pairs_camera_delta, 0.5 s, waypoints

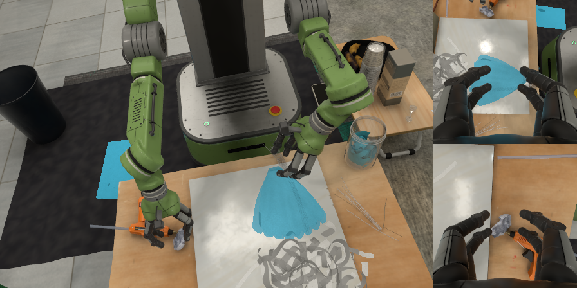R -113 238 931, 21 81 55, -97 25 -1, 51, tips 18 -33 147, 18 33 146, -18 33 147, -18 -33 147. L 172 46 907, -40 59 71, -11 -79 60, 50, tips 18 33 147, 18 -33 147, -18 -33 147, -18 33 147. Camera 949, -15 -58 -80

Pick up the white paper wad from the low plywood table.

R: position x=+7 y=+40 z=+44 rotation rx=+0.8 ry=+4.7 rz=+6.4 grip=+1 thumb thumb_x=+0 thumb_y=+0 thumb_z=+0 index index_x=+0 index_y=+0 index_z=+0 middle middle_x=+0 middle_y=+0 middle_z=+0 ring ring_x=+0 ring_y=+0 ring_z=+0 | L: position x=+0 y=+0 z=+0 grip=+1 thumb thumb_x=+0 thumb_y=+1 thumb_z=+0 index index_x=+0 index_y=+0 index_z=+0 middle middle_x=+0 middle_y=+0 middle_z=+0 ring ring_x=+0 ring_y=+0 ring_z=+0
